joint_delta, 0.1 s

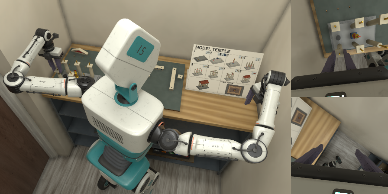R joints 124 70 -99 84 -86 111 -127, 442 -492 1119, 7 -6 -100, -64 -76 0, 128. L joints 76 133 -68 111 103 -97 4, 131 599 1023, 0 0 -100, 41 -91 0, 30. Torso joints 360. Base. Camera -369 -391 2030, 51 34 -79, 57 -82 2

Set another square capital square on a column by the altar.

L502501488503496510500489 B500500500
